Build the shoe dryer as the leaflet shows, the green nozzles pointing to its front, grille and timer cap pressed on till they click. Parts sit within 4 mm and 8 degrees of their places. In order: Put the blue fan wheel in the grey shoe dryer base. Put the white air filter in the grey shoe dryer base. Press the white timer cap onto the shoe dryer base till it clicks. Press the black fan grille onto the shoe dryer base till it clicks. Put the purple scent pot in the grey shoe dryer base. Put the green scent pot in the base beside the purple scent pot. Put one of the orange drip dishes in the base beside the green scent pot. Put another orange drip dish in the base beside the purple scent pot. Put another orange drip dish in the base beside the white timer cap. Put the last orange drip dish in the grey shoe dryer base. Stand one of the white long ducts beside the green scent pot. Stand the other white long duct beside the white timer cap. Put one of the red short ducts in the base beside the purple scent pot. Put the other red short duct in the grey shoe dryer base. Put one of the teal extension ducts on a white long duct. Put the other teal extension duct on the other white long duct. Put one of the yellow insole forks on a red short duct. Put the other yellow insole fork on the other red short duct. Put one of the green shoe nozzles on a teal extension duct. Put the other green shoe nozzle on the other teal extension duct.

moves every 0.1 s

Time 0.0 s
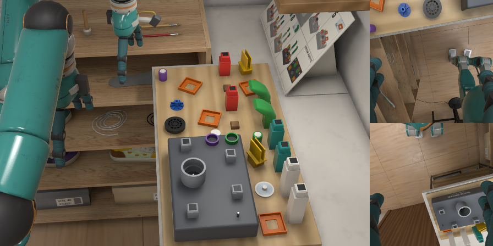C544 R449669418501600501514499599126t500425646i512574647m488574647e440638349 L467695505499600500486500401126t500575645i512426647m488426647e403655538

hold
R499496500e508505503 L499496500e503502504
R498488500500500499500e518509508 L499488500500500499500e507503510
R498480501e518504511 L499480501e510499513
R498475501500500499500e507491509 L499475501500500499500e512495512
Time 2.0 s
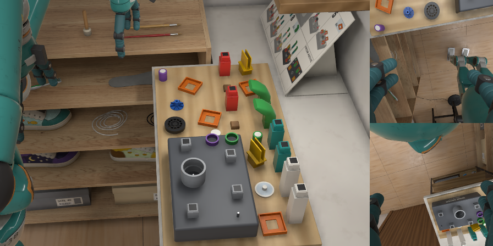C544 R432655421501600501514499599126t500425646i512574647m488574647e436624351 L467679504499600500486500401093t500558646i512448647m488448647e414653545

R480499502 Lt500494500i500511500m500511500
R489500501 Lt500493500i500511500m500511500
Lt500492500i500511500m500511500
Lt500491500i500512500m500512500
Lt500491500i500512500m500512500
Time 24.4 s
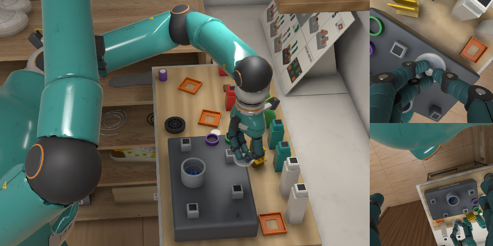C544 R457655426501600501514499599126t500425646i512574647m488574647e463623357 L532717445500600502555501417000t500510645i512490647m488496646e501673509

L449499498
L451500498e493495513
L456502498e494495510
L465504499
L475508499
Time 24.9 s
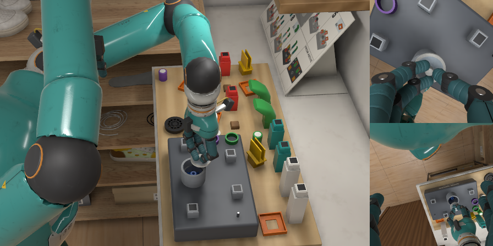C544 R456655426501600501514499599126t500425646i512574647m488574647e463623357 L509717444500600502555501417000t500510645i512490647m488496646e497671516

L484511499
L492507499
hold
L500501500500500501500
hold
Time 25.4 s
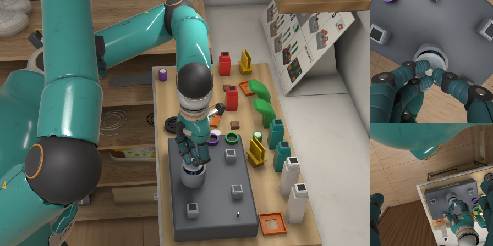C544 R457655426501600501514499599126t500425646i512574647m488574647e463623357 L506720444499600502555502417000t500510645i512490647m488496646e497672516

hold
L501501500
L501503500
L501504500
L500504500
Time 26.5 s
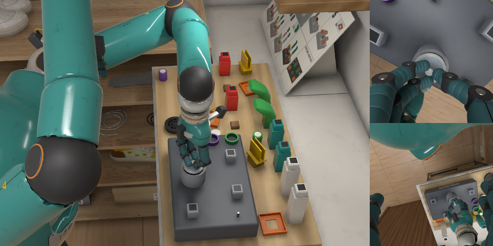C544 R457655426501600501514499599126t500425646i512574647m488574647e463623357 L507722444499600502555502417000t500510645i512490647m488496646e497674516

L500504499
L500503500
hold
hold
L501500500
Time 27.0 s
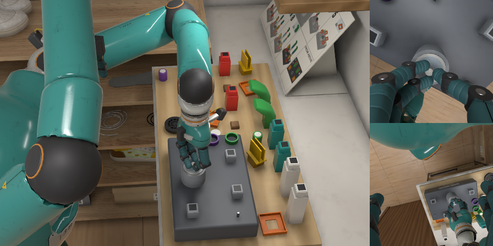C544 R457655426501600501514499599126t500425646i512574647m488574647e463623357 L507723444499600502555502417000t500510645i512490647m488496646e498674516

hold
hold
L499500500
L499500499
L500501499
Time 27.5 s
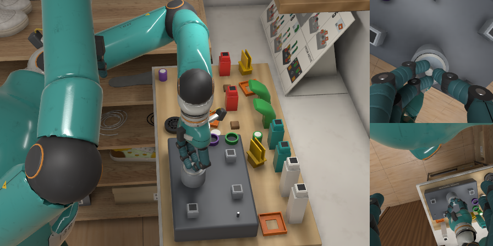C544 R457655426501600501514499599126t500425646i512574647m488574647e463623357 L507723444499600502555502417000t500510645i512490647m488496646e498674516

L500502499
L500502500
hold
hold
L500502500
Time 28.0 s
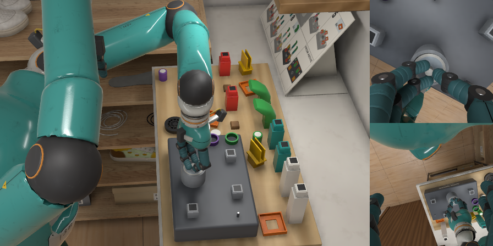C544 R457655426501600501514499599126t500425646i512574647m488574647e463623357 L507724443499600502555502417000t500510645i512490647m488496646e498675516

L500504500
L500504500
L500504500
hold
hold
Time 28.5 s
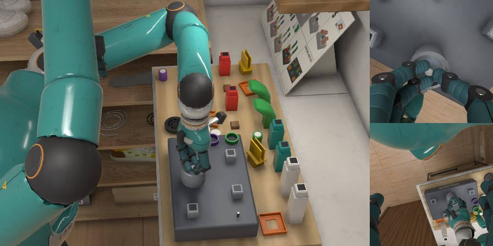C544 R457655426501600501514499599126t500425646i512574647m488574647e463623357 L507726444499600502555502417000t500510645i512490647m488496646e498676516

hold
Lt500499500i500501500
Lt500499500i500501500
Lt500502500i500499500m500498500
Lt500503500i500497500m500497500
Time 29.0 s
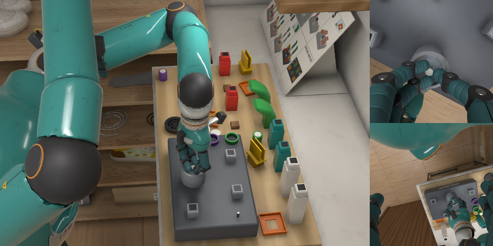C544 R457655426501600501514499599126t500425646i512574647m488574647e463623357 L506726444499600502555502417002t500511645i512489647m488495646e498676516

Lt500504500i500496500m500495500
Li500495500m500495500
Li500497500
hold
Lt500503500
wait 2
Lt500503501
Lt500504501
Li500500499
hold
Lt500504502
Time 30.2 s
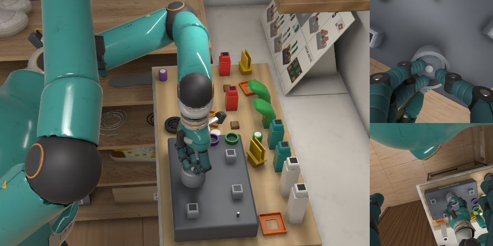C544 R457655426501600501514499599126t500425646i512574647m488574647e463623357 L506726444499600502555502417009t500513644i512485646m488490646e498676516

hold
L500494499t500504502i500500501
L500484499t500505502
L500483500t500503501m500499500
L500491500t500499500m500496501
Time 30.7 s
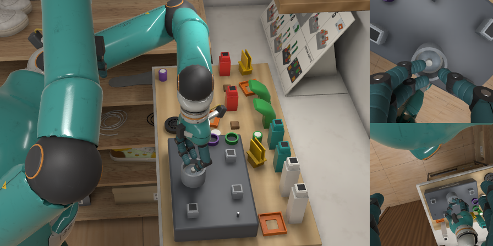C544 R457655426501600501514499599126t500425646i512574647m488574647e463623357 L506720443499600502555502417014t500518646i512485647m488490646e498673516

Lt500498499
hold
Lm500498500
L502495506500498500500t500508500i500493499m500491500
L505486517500494500500t500512500i500489499m500487500
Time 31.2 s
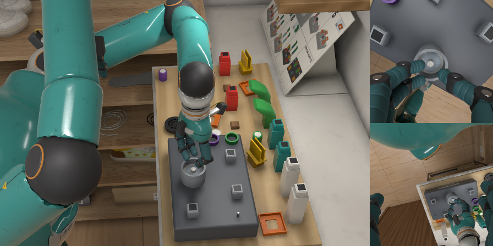C544 R457655426501600501514499599126t500425646i512574647m488574647e463623357 L507719445499600502557502418020t500519645i512482647m488482647e497673517

L509485529500489499500
L513495541500486499500i500494500
L515505547500484500500
L516510547500483500500e472499533
L516513546500482500500e472498529
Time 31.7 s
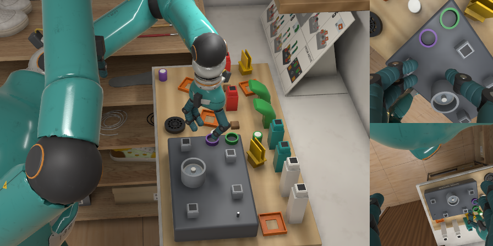C544 R457655426501600501514499599126t500425646i512574647m488574647e463623357 L515719469499600501578501438037t500527645i512474646m488474647e485671533

L515515545500482499500
L514519542500483499500
L513526539500483500500
L510529531500485500500
L507530521500488499500
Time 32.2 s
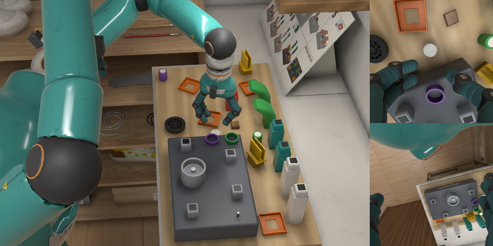C544 R457655426501600501514499599126t500425646i512574647m488574647e463623357 L522732489499600501594501465037t500527645i512474646m488473647e473672544

L505528512500491499500
L502523506500494500500
L501515502500497500500
hold
L500501500
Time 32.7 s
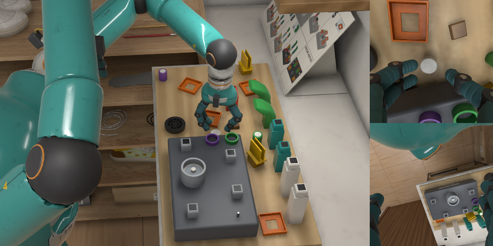C544 R457655426501600501514499599126t500425646i512574647m488574647e463623357 L523741492500600501596500472037t500527645i512474646m488473647e472675546

hold
hold
L499506500
L498511501501500500500
L498513501
L499513500
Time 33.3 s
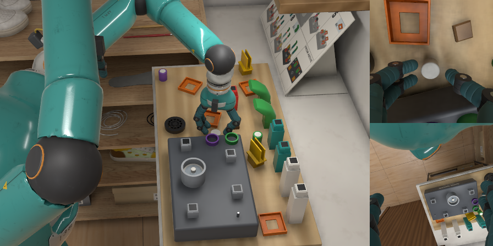C544 R457655426501600501514499599126t500425646i512574647m488574647e463623357 L522745492500600502596501472037t500527645i512474646m488473647e472676546

L500511500
L500509500
hold
hold
hold
Lt500495500i500504500m500505500
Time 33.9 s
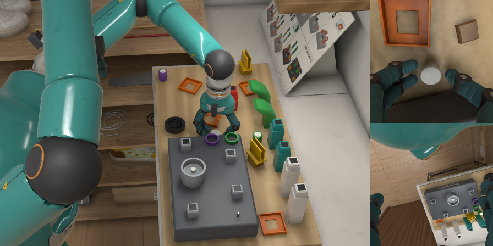C544 R457655426501600501514499599126t500425646i512574647m488574647e463623357 L522748492500600502596501472037t500527645i512474646m488474647e472678546

hold
Li500504500m500505500
Lt500496500i500504500m500505500
Lt500496500i500504500m500505500
Lt500496500i500504500m500505500
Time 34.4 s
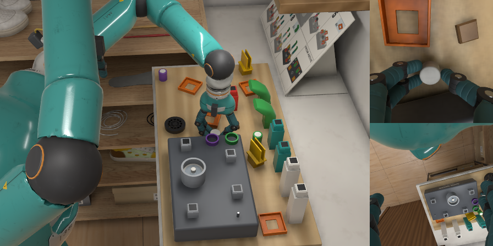C544 R457655426501600501514499599126t500425646i512574647m488574647e463623357 L522748492500600502596501472023t500521645i512480646m488481647e472678546

Lt500496500i500504500m500506500
Lt500501500i500505500m500501500
Lt500491497i500506498m500508497
Lt500481492i500513495m500515494
Lt500476489i500515494m500517493
Lt500478490
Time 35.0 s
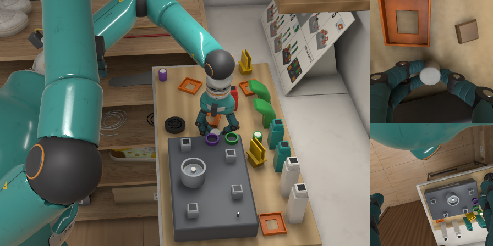C544 R457655426501600501514499599126t500425646i512574647m488574647e463623357 L522748492500600502596501472017t500518645i512483646m488483646e472678546

L500496500i500516494m500518493
L500487500
L500477498
L500469496
L501464489e506489494
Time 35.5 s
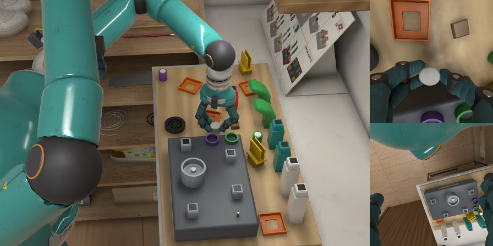C544 R457655426501600501514499599126t500425646i512574647m488574647e463623357 L522739491500600501596501472017t500517644i512483646m488484646e472675545

L503461479e514489488
L505463468500500501500
L506470458
L506478452
L506485448
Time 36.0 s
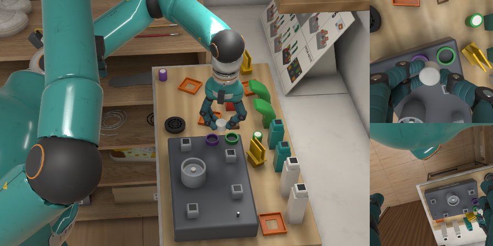C544 R457655426501600501514499599126t500425646i512574647m488574647e463623357 L524721472499600501596501472017t500517644i512483646m488484646e485672534

L507490446
L507494447
L507496447
L507498446e523497453
L507501447
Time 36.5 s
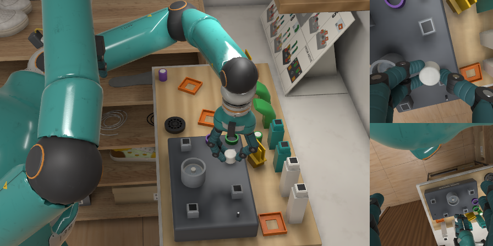C544 R457655426501600501514499599126t500425646i512574647m488574647e463623357 L528718442499600502596502472017t500517644i512483646m488484646e501672509

L507504449
L506509454t500479490i500517493m500519492
L505513462
L503517473t500477490i500518493m500520492
L502518484
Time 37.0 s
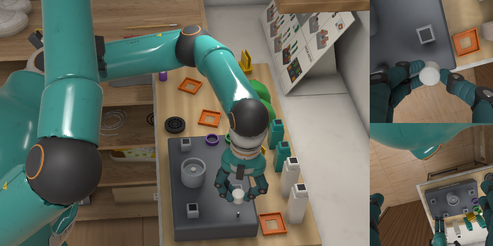C544 R457655426501600501514499599126t500425646i512574647m488574647e463623357 L531723419499600502596502472016t500517644i512483646m488484646e507675488

L501513493t500478490
L501507498
L500502500
hold
hold
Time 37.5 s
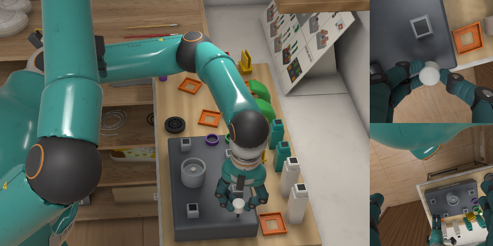C544 R457655426501600501514499599126t500425646i512574647m488574647e463623357 L531727418499600502596501472016t500517644i512483646m488484646e507677487

L501503500499500502500
L501507499499500504500
L501507499500500504500
L501504500
L500502500500500500500
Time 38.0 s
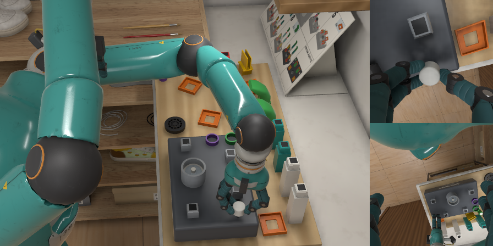C544 R457655426501600501514499599126t500425646i512574647m488574647e463623357 L531730417495600501596505472016t500517644i512483646m488484646e507678486

hold
hold
L500501500
L501503500
L501504500
L500504500
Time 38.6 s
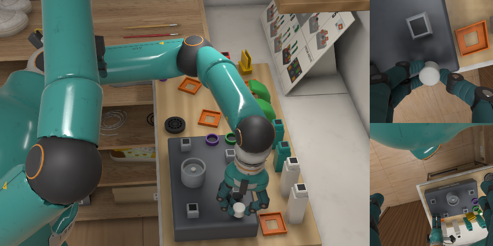C544 R457655426501600501514499599126t500425646i512574647m488574647e463623357 L531731417495600501596505472016t500517644i512483646m488484646e507679486

L500504500
L500504500
hold
hold
hold
L500503499
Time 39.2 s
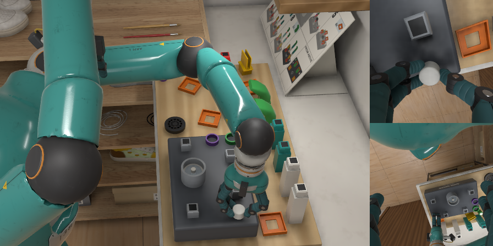C544 R457655426501600501514499599126t500425646i512574647m488574647e463623357 L531732417495600501596505472016t500517644i512483646m488484646e507680486

L500506499
L500508500
L500507500
L500507500t500477489i500519491m500521491
L500508500
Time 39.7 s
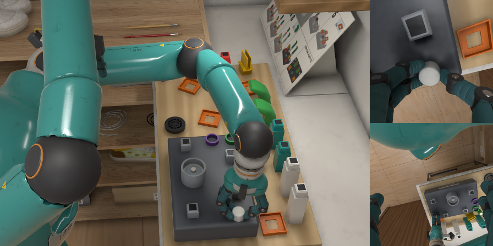C544 R456655426501600501514499599126t500425646i512574647m488574647e463623357 L531734417495600501596505472016t500517644i512484646m488484646e507681486

L500508500
L500508500
hold
L500507500
L500505500
L500502500
L500499500
L500497500
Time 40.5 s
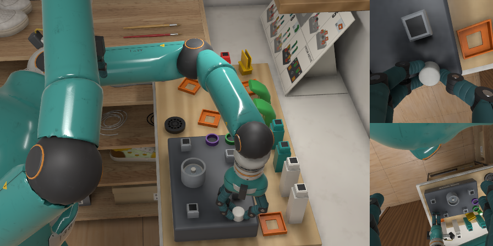C544 R457655426501600501514499599126t500425646i512574647m488574647e463623357 L531735417495600501596505472016t500517644i512484645m488484646e507681486

L500496500
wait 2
Lt500488495i500510496m500511496
Lt500499500i500501500m500501500
Lt500501500i500499500m500499500
Lt500502500i500498500m500498500
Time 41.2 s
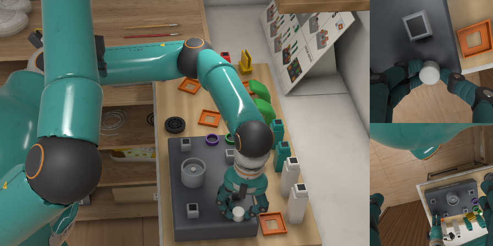C544 R457655426501600501514499599126t500425646i512574647m488574647e463623357 L531734417495600501596505472021t500519645i512481646m488481647e507681486

Lt500503499i500497499m500497499
Lt500505499i500495499m500494499
Lt500505500i500494500m500494499
Li500497501m500496500
L500495500t500502501
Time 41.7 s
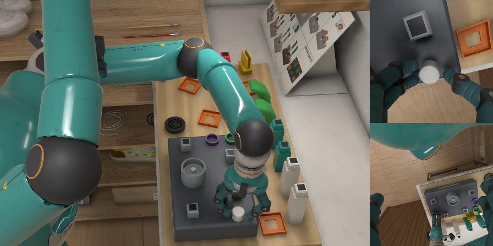C544 R457655426501600501514499599126t500425646i512574647m488574647e463623357 L531733417495600501596505472033t500525645i512475646m488475646e507681486

L499484501
L499482501
hold
L500499500
hold
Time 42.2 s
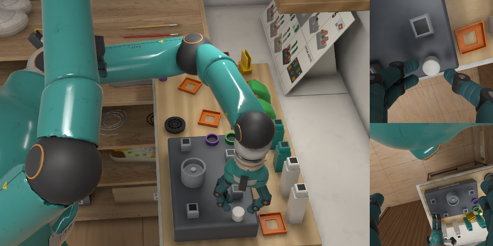C544 R457655426501600501514499599126t500425646i512574647m488574647e463623357 L531728417495600501596505472034t500526645i512475647m488475646e507678486

hold
L496485509t500509500i500491500m500492500
L491472520t500517500i500483500m500483500
L485474533500500499500t500516500i500483500m500484500
L480485543i500489500
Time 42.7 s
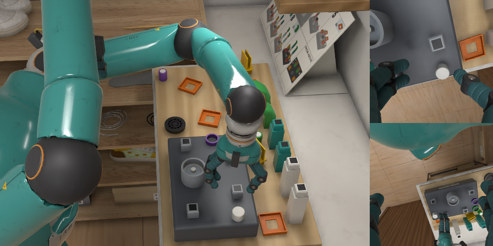C544 R457655426501600501514499599126t500425646i512574647m488574647e463623357 L526719428496600501596504472064t500541646i512460647m488460647e505673495

L479492549
L478498550500500500500
L477503549t500501500
L477506549
L478507550501500500500e467495547
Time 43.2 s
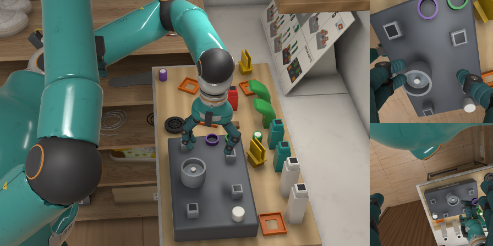C544 R457655426501600501514499599126t500425646i512574647m488574647e463623357 L514719456497600500596503473068t500543645i512458647m488458646e494673523

L478507549
L478507549500500500500
L478509549500500500500
L478511548
L479513547
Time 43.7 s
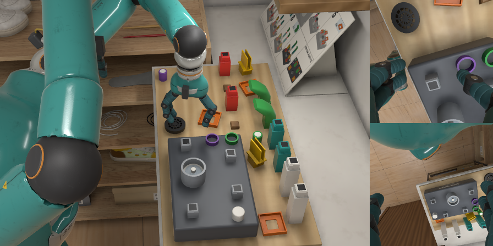C544 R457655426501600501514499599126t500425646i512574647m488574647e463623356 L503724483498600500596502473069t500543645i512458647m488458646e469669546

L480518545500500500500
L482523540
L486526531501500499500
L491527521
L495525512
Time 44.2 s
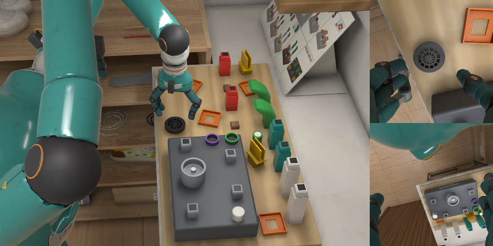C544 R457655426501600501514499599126t500425646i512574647m488574647e463623357 L495737500499600501596501473069t500543645i512458647m488458646e447662554

L498519505
L499511502
hold
hold
hold
L501508500
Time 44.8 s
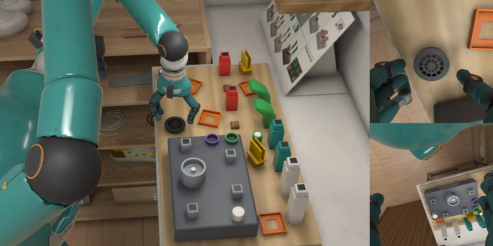C544 R457655426501600501514499599126t500425646i512574647m488574647e463623357 L494741501499600501596501473069t500543645i512458647m488458646e446662554

L502515500
L501516500
L500513500500501500500
L499508500
hold
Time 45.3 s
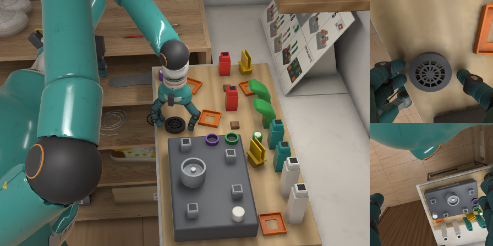C544 R457655426501600501514499599126t500425646i512574647m488574647e463623357 L495748501499600501596501472069t500543645i512458647m488458646e449665554

L500500500
hold
Lt500496500i500504500m500504500
Lt500495500i500505500m500505500
Lt500495500i500505500m500505500
Lt500495500i500505500m500505500
Lt500495500i500505500m500505500
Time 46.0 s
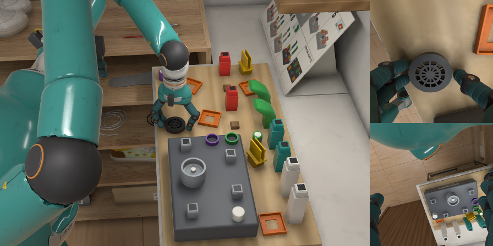C544 R457655426501600501514499599126t500425646i512574647m488574647e463623357 L495748501499600501596501472058t500538646i512463647m488463646e449665554

Lt500495500i500505500m500505500
Lt500495500i500505500m500505500
Lt500499500i500501500m500501500
Lt500489498i500508499m500507499
Lt500479494i500516496m500515496
L500499500t500472490i500522494m500521494
L500492500t500473491m500521495
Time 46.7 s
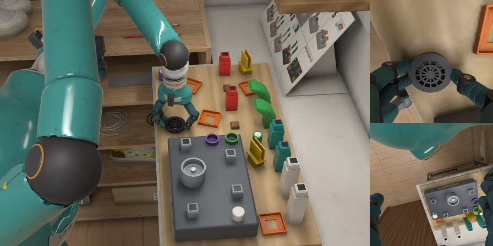C544 R457655426501600501514499599126t500425646i512574647m488574647e463623357 L495748501499600501596501472049t500533645i512467647m488467646e449665554

L500483500t500473491i500523494m500522495
L501476498
L501470494
L503467485
L505466476
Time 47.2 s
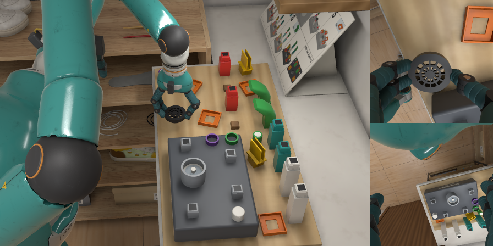C544 R457655426501600501514499599126t500425646i512574647m488574647e463623357 L495734498499600501596501472048t500533645i512467647m488468646e448663553

L507470467
L509474460e545511485
L511479455e551509478
L511483454
L510486453
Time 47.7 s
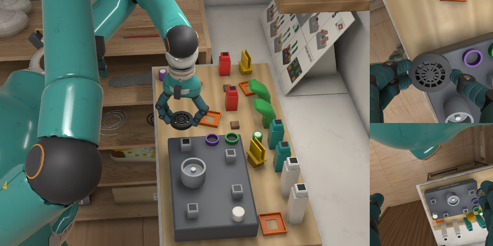C544 R457655426501600501514499599126t500425646i512574647m488574647e463623357 L500720476499600501596501472048t500533645i512467647m488468646e472668544

L510487453
L510490454
L510493457
L508498462
L507503469
